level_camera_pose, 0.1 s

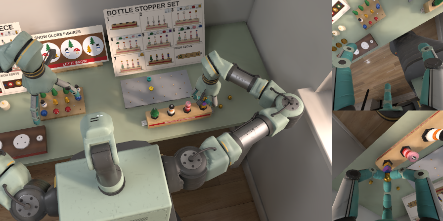R 191 1200 696, 0 100 0, -57 0 82, 14, tips 0 -15 132, 13 7 132, -13 7 133. L -332 940 540, 0 100 0, 98 0 22, 142, tips 0 82 147, 71 -41 147, -71 -41 147. Base. Camera 1315, 3 88 47, 100 -3 0
R548800424500600500443500582014t500500500i500500500m500500500 L417735385500600500598500522142t500500500i500500500m500500500 B500500500

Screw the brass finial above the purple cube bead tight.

R548800424500600500421500562018t500498500i502501500m499501500
